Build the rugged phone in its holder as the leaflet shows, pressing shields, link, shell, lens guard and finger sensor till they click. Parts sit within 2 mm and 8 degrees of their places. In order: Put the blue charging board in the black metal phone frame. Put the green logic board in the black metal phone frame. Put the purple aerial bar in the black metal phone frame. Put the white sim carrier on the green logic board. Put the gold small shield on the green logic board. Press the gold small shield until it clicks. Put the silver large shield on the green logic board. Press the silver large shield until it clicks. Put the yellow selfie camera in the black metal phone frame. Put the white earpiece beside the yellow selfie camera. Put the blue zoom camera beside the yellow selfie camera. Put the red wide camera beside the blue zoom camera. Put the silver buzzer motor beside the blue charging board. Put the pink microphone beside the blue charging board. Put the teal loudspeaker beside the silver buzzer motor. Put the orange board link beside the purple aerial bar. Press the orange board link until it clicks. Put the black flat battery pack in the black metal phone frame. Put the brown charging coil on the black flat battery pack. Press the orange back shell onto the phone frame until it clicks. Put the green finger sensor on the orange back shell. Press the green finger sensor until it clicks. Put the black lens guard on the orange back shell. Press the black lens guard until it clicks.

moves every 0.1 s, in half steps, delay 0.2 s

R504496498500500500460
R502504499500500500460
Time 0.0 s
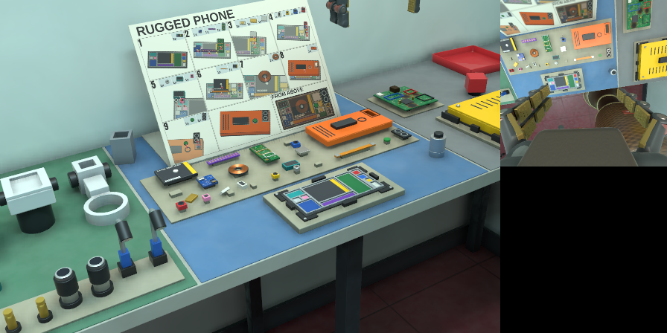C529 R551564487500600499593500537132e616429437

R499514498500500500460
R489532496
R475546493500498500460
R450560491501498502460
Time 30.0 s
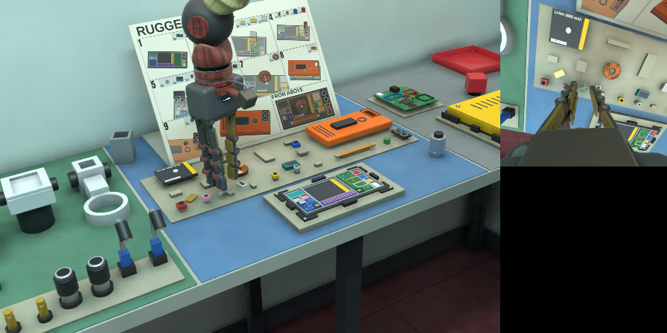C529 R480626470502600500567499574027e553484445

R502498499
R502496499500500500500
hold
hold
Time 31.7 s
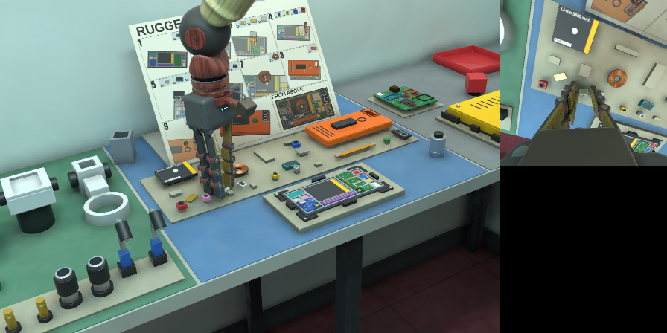C529 R480630470501600499564500577027e552487446

hold
hold
hold
hold
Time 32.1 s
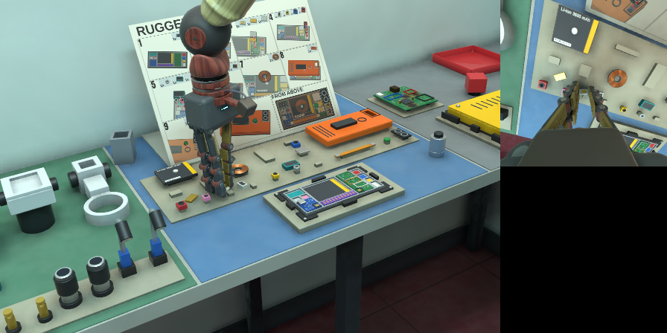C529 R480630470501600499564500577020e552487446

R499490503
R494486507
R491490508
R494502507
R498506505
R499500503
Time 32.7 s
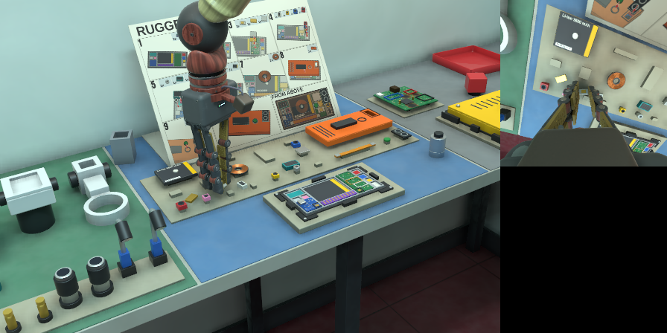C529 R478630471501600499564500577020e551488447

hold
hold
hold
R502496499501500502507
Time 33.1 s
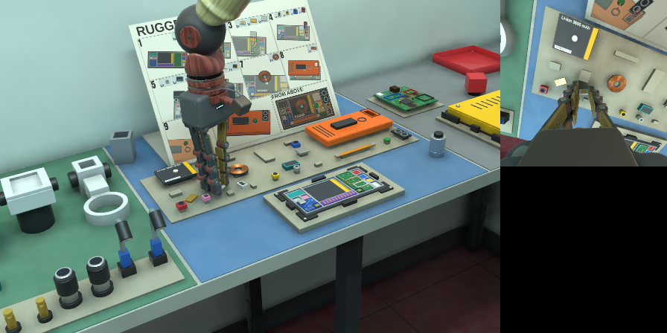C529 R478630472501600499564500577020e551489447

hold
R504496498500500500500
hold
hold
hold
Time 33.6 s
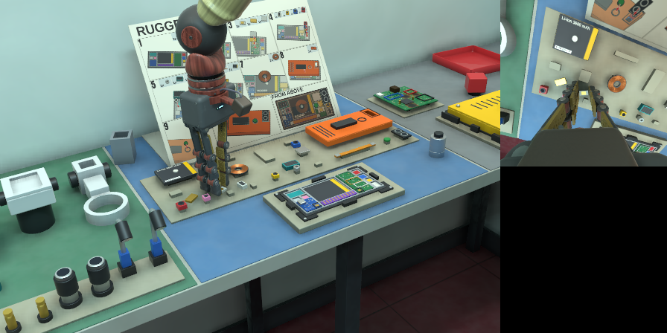C529 R478631472501600499564500577027e551489447

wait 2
R507498495
R509500492
R510502493
R505502498
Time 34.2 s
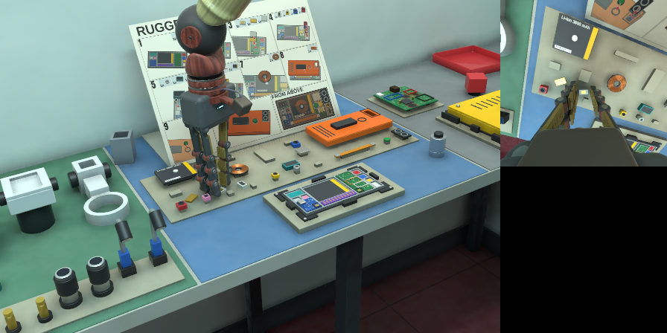C529 R478631471501600499564500577027e551489447

hold
hold
R504496498
hold
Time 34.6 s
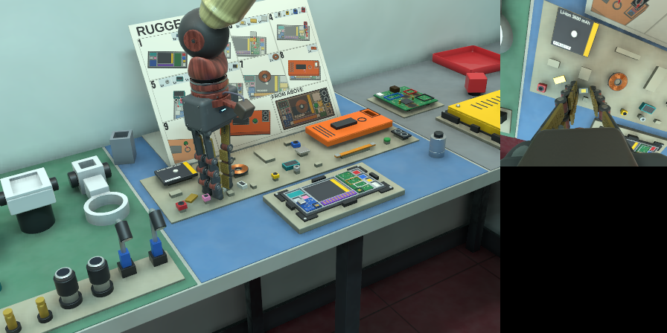C529 R479632471501600499564500577027e551489447

hold
hold
R502496499500500500492
hold
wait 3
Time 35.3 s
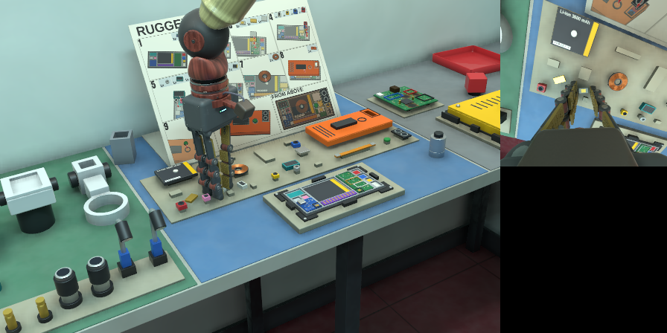C529 R479632471501600499564500577027e551489447

hold
hold
hold
R504488498
R508480499
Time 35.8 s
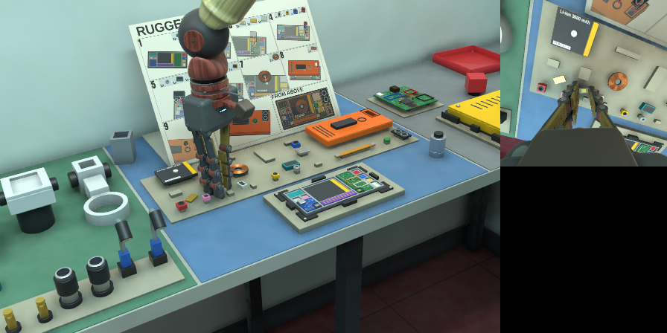C529 R479632471501600499564500577020e551489447

R523470497501504502500
R543468494501508502500
R567470493501512502500
R586476491501514502500
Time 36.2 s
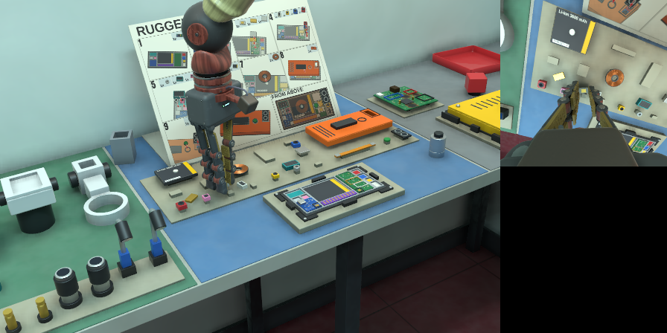C529 R483628470500600500566500575020e554483446

R600486489501516502500
R604490489501518502500
R606492488501518502500
R608494488498518501500
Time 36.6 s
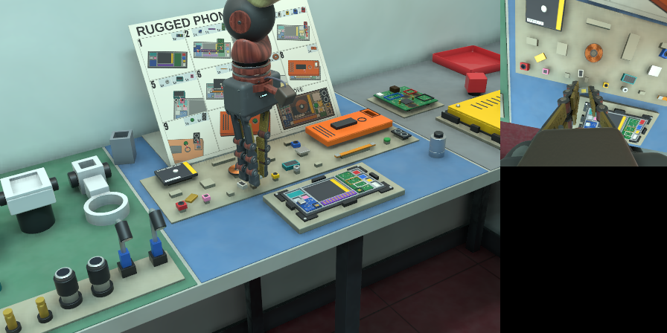C529 R501625469498600500574501567020e563472446

R608494488498518501500
R606496488501518502500
R604498489503518501500
R600500489501516502500
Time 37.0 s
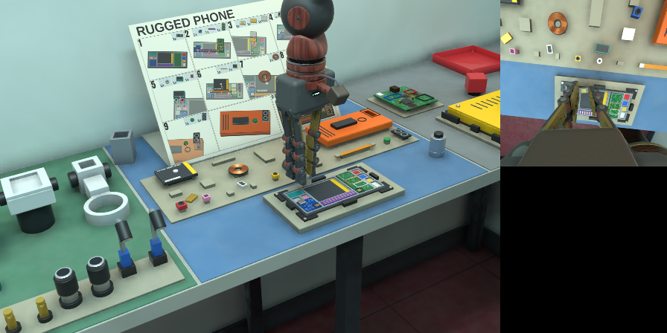C529 R522624467496600501582503557020e573463446

R586500491500514500500
R569502494500512500500
R543504494502508499500
R526506495
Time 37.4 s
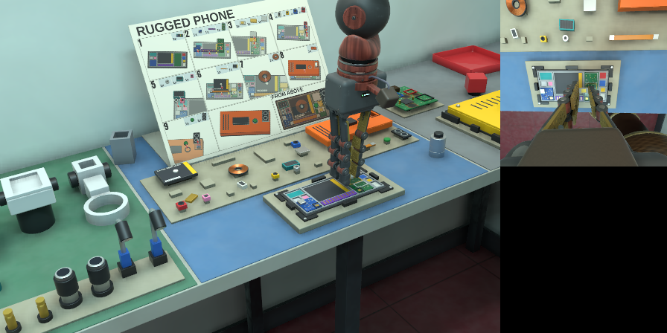C529 R540625465495600502587504549020e580459446

R510500498500502500500
hold
R503496501
hold
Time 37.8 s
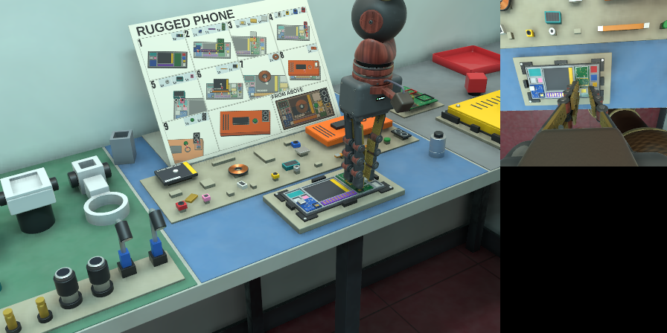C529 R543626464495600502588503547020e581459446

hold
R502500499500498500500
R502502499
R502502499499498498500
R502500499
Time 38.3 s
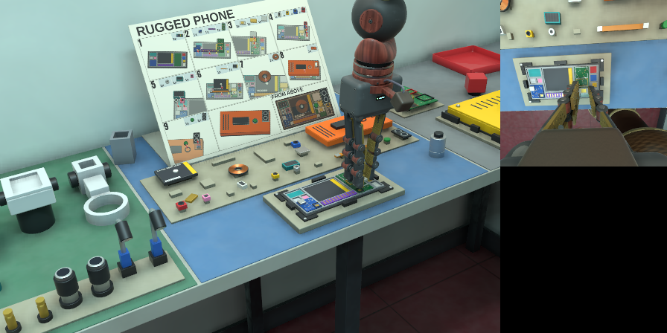C529 R543626465495600502588503547020e580459447

R502500499
R504502498
R504500498497500499500
R504498498497500497500
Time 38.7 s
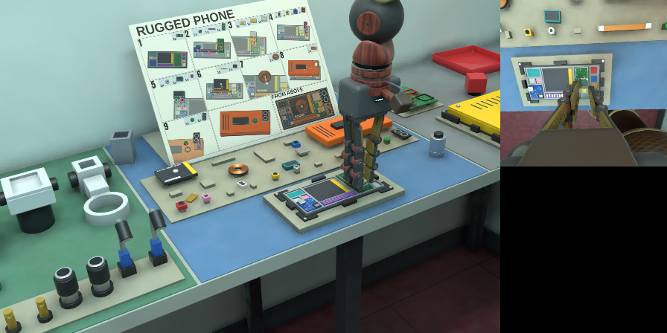C529 R543627465496600501588503548020e580460447

R502498499495500493500
R500498500496500491500
R500496500497500493500
hold
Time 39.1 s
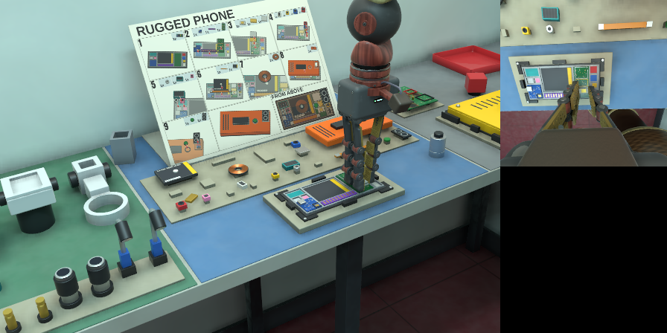C529 R543628465499600499588501548020e579461448

hold
hold
hold
R502498499500500500505
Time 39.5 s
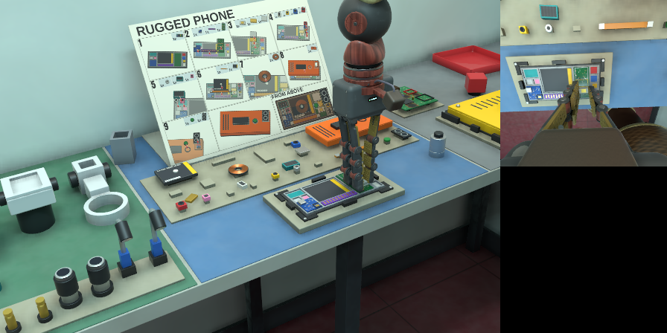C529 R543627465502600498588500548020e578461448

hold
hold
hold
hold
hold
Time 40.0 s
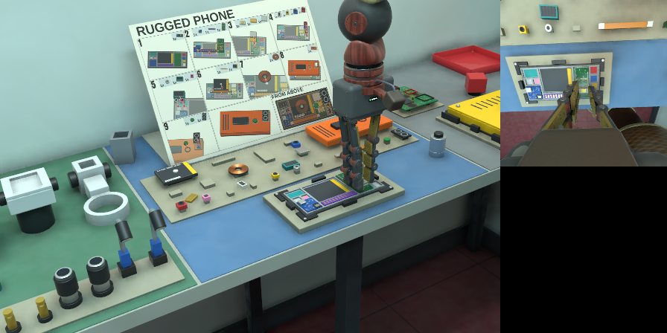C529 R543627465502600498588500548025e578461448

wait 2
R504490498
R504482498500500500503
R503476501503500503500
R501478502509500505500
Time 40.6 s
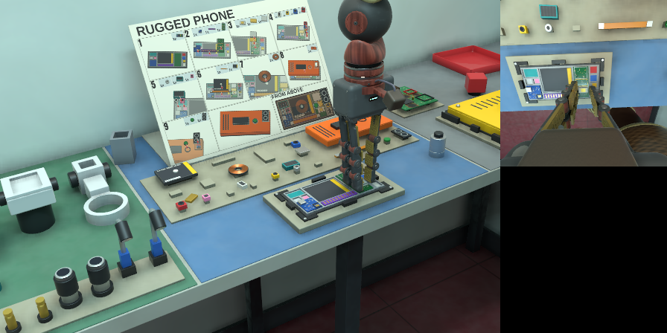C529 R543626465502600498588500548025e579460448

R499484503514500507500
R498492501515500509500
R500496500512500508500
R499496498510500507500
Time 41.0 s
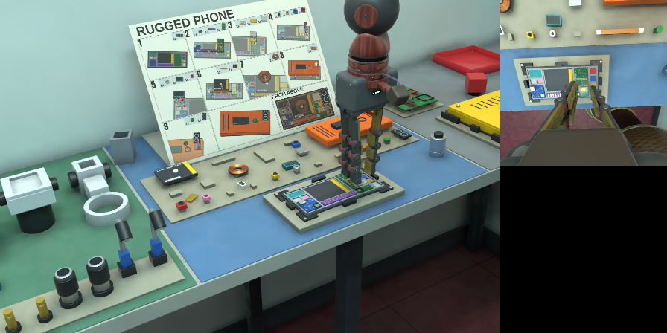C529 R543624465497600506588500548028e581457444

R500496500
hold
hold
hold
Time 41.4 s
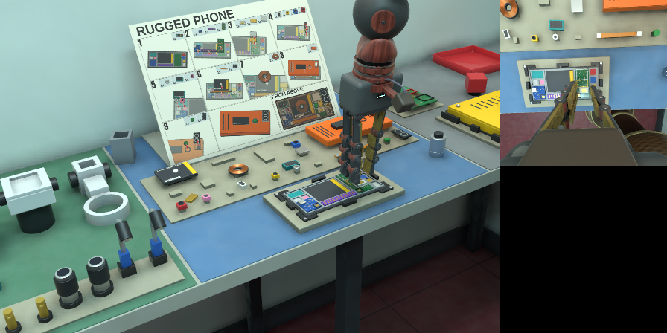C529 R542624465495599510588500548028e583458442

hold
R503496497497500499500
R505496496495500498500
R505496498489500496500
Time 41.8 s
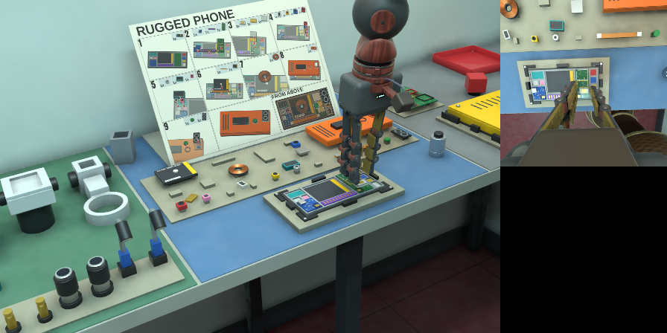C529 R542624465495599509588500548028e582457443

R507498495484500494500
R506500493487500495500
R504502494489500496500
R505500496
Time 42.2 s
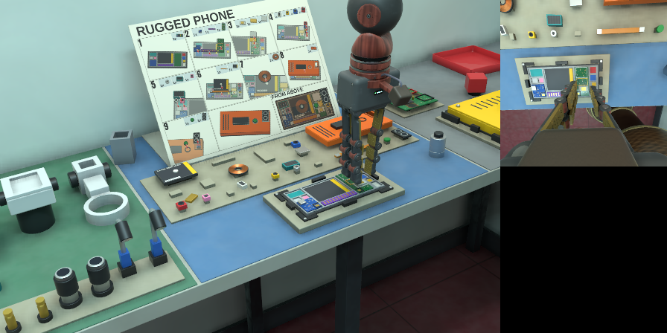C529 R543624465498600501588501548028e580457446

hold
hold
hold
R501502502
R499508503
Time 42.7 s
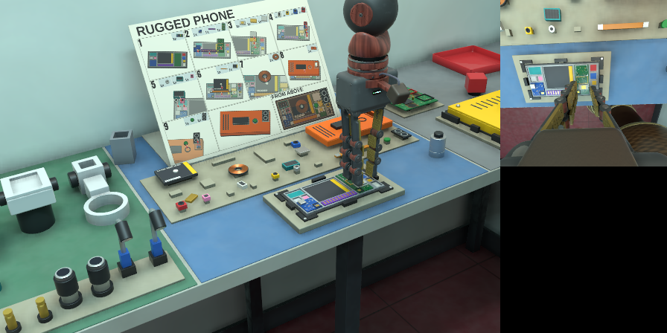C529 R543624464499600498588501548028e580458447

R501512502
R503510501
R504506498
R504502498
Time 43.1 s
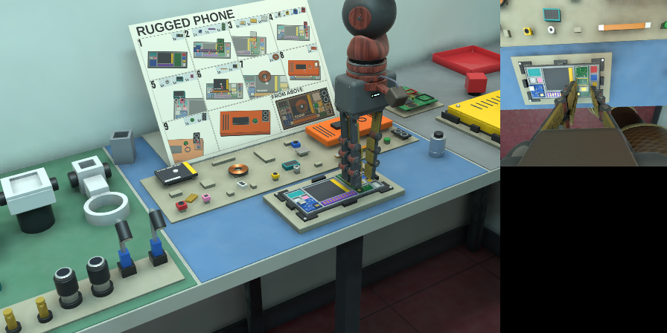C529 R543626465499600498588501548028e579460448

hold
R502498499
hold
hold
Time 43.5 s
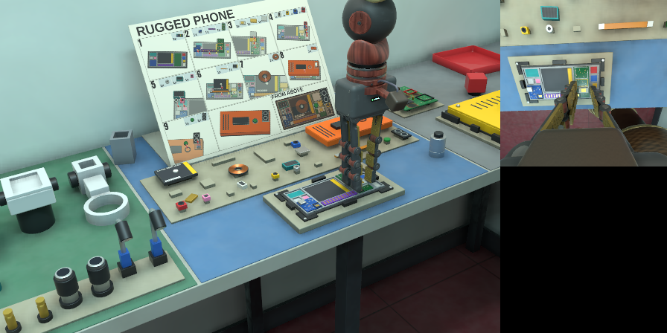C529 R543627465499600498588501548028e578460448

hold
R504496498502500499490
hold
R502496499
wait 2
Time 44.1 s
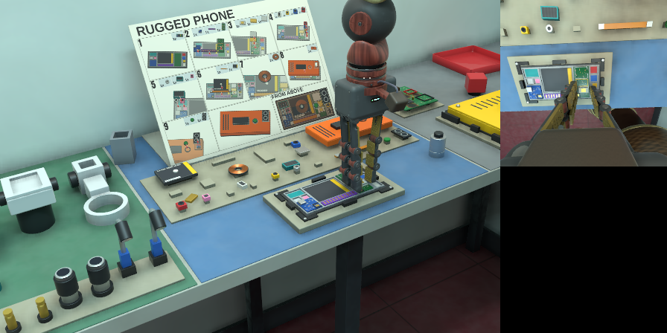C529 R543627465500600499588501548024e578460448

hold
hold
hold
R502500499500500500509
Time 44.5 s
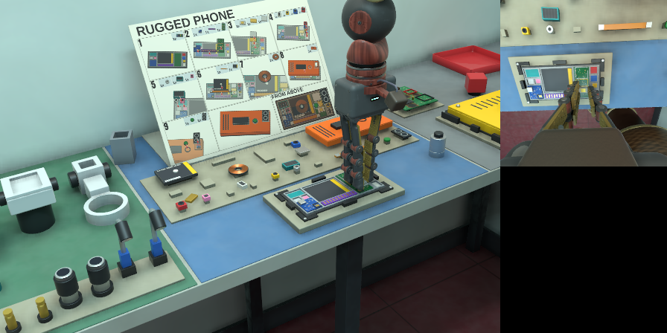C529 R543627465500600499588501548018e578460448

hold
hold
hold
hold
R504496498
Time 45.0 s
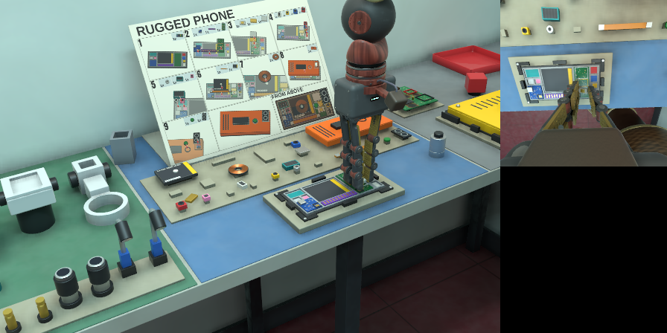C529 R543627465500600499588501548026e578460448

hold
hold
hold
R501496502509500505500
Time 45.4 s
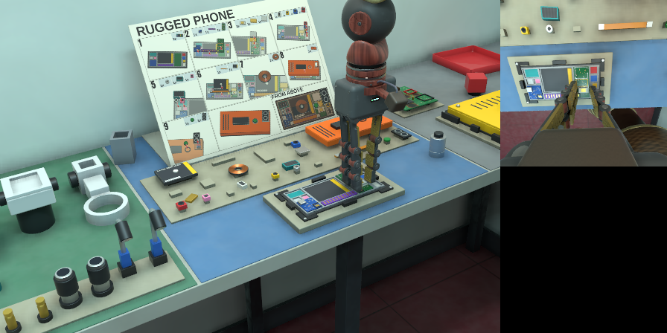C529 R543627465500600499588501548027e578460448

R498496505517500510500
R499496503519500509500e499500478
R497494499514500507500
hold
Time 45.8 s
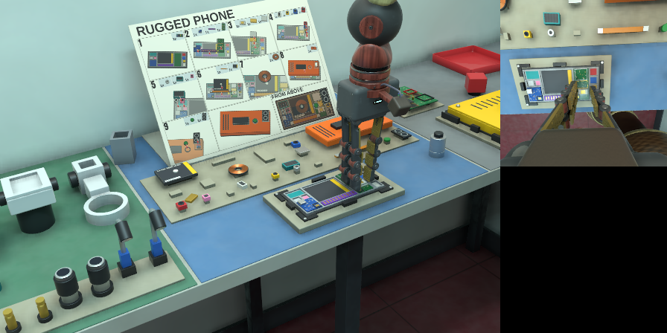C529 R542627466495600508588500548027e579459445

hold
hold
hold
R504498498
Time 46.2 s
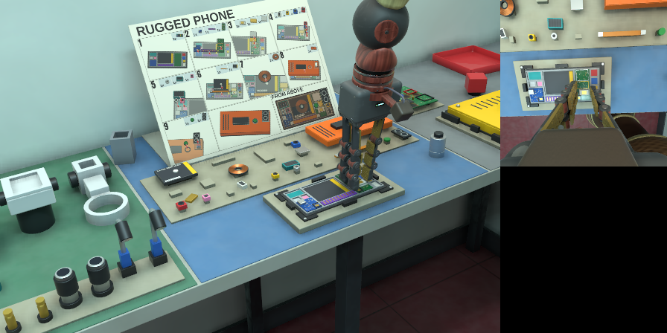C529 R542627466494599511588500548027e580460443

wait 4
R502500499
hold
hold
hold
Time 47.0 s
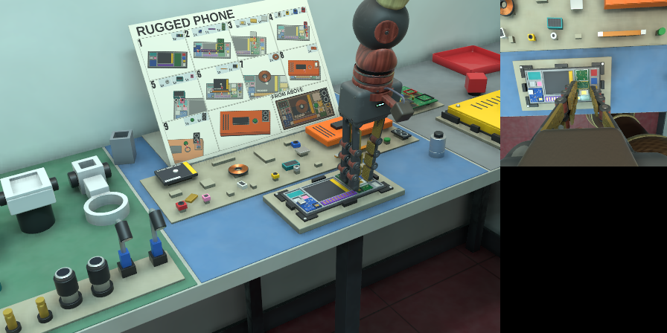C529 R542627466494599510588500548027e580460444

R504500500501500502491
hold
hold
hold
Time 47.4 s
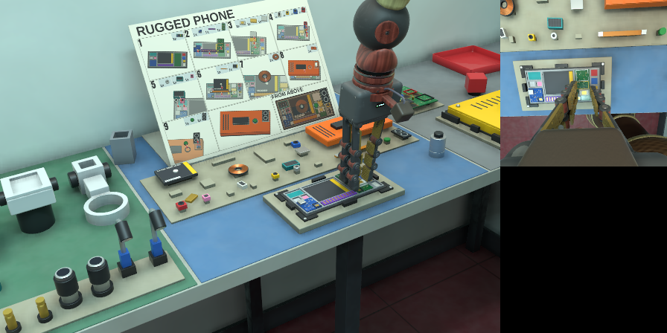C529 R542627466493599511588501548027e580460444

hold
hold
hold
hold
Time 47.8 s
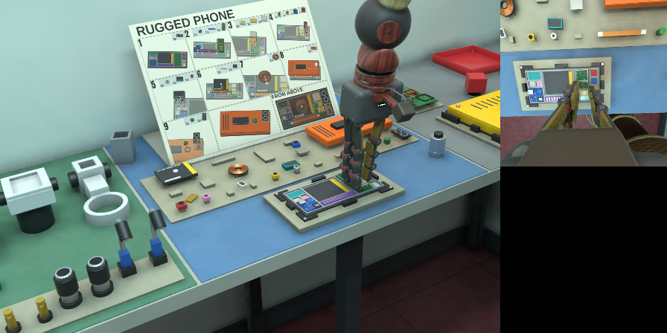C529 R542627466493599511588501548020e580460444

R502496499497502499500
R503494501494502501500
R501494502492500501500
R502494504492500501500
hold
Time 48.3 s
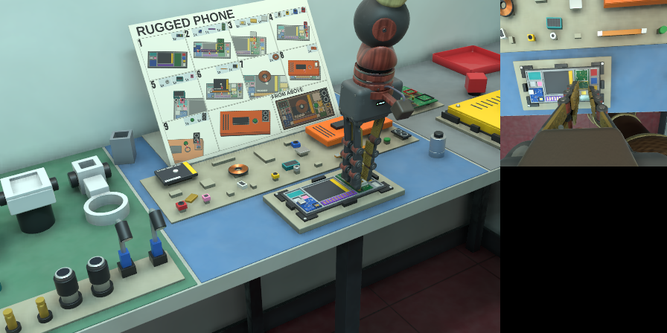C529 R542627466493600507588503547020e578458447

hold
R505498496
R504500498
R504502498499500498500
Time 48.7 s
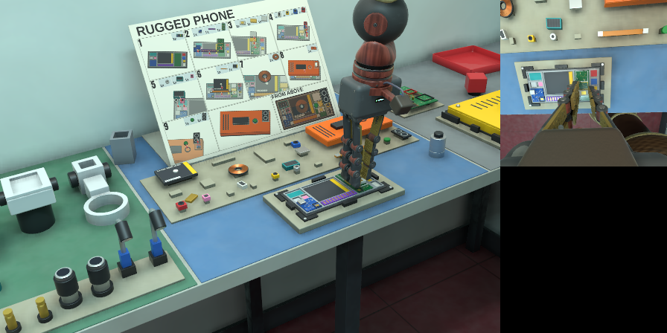C529 R542627466493600505588504547020e577458448

R503500501498500496500
R502500499497500493500
R502500499494500492500
R502500499495500493500
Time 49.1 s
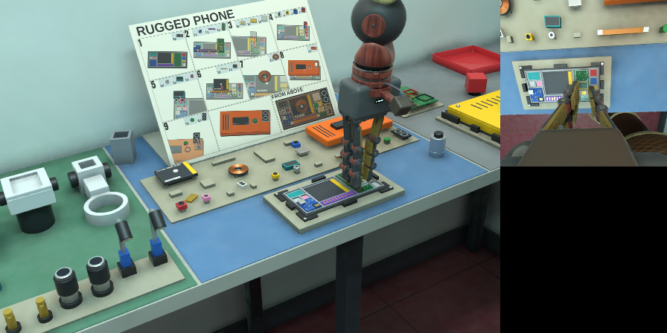C529 R542627466496600504588502547020e576458449

hold
hold
R504496498505500507500
R503492497510502513500
